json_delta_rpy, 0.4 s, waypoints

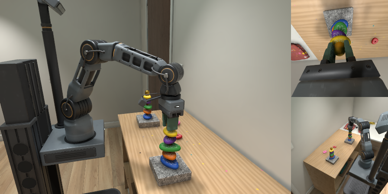R 430 -335 1010, 0 0 -100, -9 100 0, 28. Base. Camera 214 -891 1294, 21 93 -29, 97 -23 -2

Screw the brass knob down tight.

{"arm": {"position": {"x": 0.7, "y": -0.7, "z": -0.1}, "rotation": {"roll": 0.0, "pitch": 0.0, "yaw": -52.7}, "grip": 0.00}}
